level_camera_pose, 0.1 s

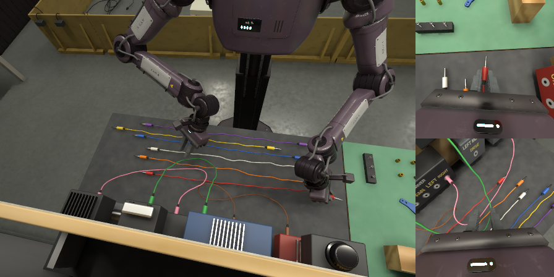R -141 744 331, -45 82 -36, -64 -1 77, 24. L 364 810 175, 54 82 -19, -33 0 -94, 13. Base. Camera 1731, -7 89 45, 100 7 0
R465686333455582464436499577024 L591703294554582481467500406013 B500500500

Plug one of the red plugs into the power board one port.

L592701295553582479463500407000
